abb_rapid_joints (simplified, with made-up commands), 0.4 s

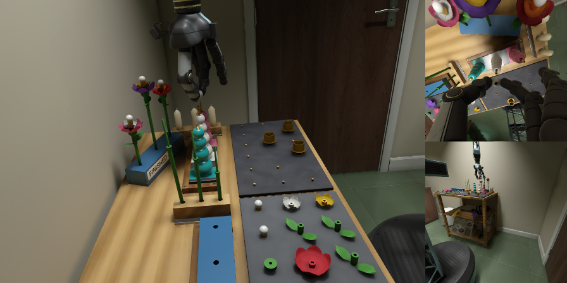R joints 13 49 44 88 143 -59 -39, 782 189 1015, 0 1 -100, -19 -98 0, 15, tips 0 -20 175, 30 95 176, 0 18 177, -30 95 176. Torso joints 553. Base. Camera 573 910 1252, 22 -86 -46, -97 -20 -10
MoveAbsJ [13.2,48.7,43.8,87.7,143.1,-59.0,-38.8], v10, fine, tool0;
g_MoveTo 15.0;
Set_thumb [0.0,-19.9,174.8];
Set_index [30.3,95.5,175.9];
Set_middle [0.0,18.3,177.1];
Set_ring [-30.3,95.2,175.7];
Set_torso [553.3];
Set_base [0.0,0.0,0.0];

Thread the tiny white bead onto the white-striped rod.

MoveAbsJ [12.8,50.0,43.4,86.7,142.5,-58.7,-38.9], v40, fine, tool0;
g_MoveTo 0.3;
Set_thumb [0.0,-9.3,171.3];
Set_index [30.3,95.1,176.0];
Set_middle [0.0,2.1,170.5];
Set_ring [-30.3,95.3,175.6];
